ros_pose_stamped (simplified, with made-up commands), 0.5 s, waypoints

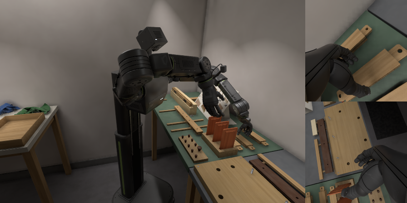R 490 -70 348, 44 65 -62, 17 -74 -65, 63, tips 13 1 104, 18 77 106, 3 77 106, -10 77 102, -23 78 90. L 604 267 49, -15 -16 -98, -69 -69 22, 61, tips 12 -2 104, 18 -76 106, 3 -76 106, -11 -77 102, -23 -78 90. Base. Camera 566 -758 640, -49 78 -39, 85 53 0
right_pose: {position: {x: 0.4902, y: -0.0700, z: 0.3478}, orientation: {x: -0.901, y: 0.002, z: -0.243, w: 0.359}}
right_gripper: {position: 0.0629}
right_thumb: {thumb_x: 0.0128, thumb_y: 0.0014, thumb_z: 0.1043}
right_index: {index_x: 0.0176, index_y: 0.0769, index_z: 0.1057}
right_middle: {middle_x: 0.0031, middle_y: 0.0769, middle_z: 0.1056}
right_ring: {ring_x: -0.0104, ring_y: 0.0770, ring_z: 0.1024}
right_little: {little_x: -0.0234, little_y: 0.0780, little_z: 0.0902}
left_pose: {position: {x: 0.6042, y: 0.2670, z: 0.0491}, orientation: {x: 0.918, y: -0.379, z: -0.041, w: 0.104}}
left_gripper: {position: 0.0615}
left_thumb: {thumb_x: 0.0122, thumb_y: -0.0023, thumb_z: 0.1043}
left_index: {index_x: 0.0178, index_y: -0.0762, index_z: 0.1056}
left_middle: {middle_x: 0.0034, middle_y: -0.0765, middle_z: 0.1056}
left_ring: {ring_x: -0.0107, ring_y: -0.0770, ring_z: 0.1018}
left_little: {little_x: -0.0230, little_y: -0.0779, little_z: 0.0903}
base: {forward: 0.0000, left: 0.0000, turn_left: 0.000}

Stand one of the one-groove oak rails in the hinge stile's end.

right_pose: {position: {x: 0.4903, y: -0.0700, z: 0.3478}, orientation: {x: -0.901, y: 0.002, z: -0.243, w: 0.359}}
right_thumb: {thumb_x: 0.0128, thumb_y: 0.0009, thumb_z: 0.1043}
right_index: {index_x: 0.0176, index_y: 0.0768, index_z: 0.1057}
right_middle: {middle_x: 0.0032, middle_y: 0.0777, middle_z: 0.1056}
right_ring: {ring_x: -0.0104, ring_y: 0.0777, ring_z: 0.1023}
right_little: {little_x: -0.0233, little_y: 0.0775, little_z: 0.0907}
left_pose: {position: {x: 0.5995, y: 0.2620, z: 0.0190}, orientation: {x: 0.918, y: -0.379, z: -0.042, w: 0.108}}
left_index: {index_x: 0.0178, index_y: -0.0764, index_z: 0.1056}
left_middle: {middle_x: 0.0034, middle_y: -0.0767, middle_z: 0.1056}
left_ring: {ring_x: -0.0107, ring_y: -0.0772, ring_z: 0.1018}
left_little: {little_x: -0.0231, little_y: -0.0779, little_z: 0.0903}
base: {forward: 0.0001, left: -0.0001, turn_left: 0.000}
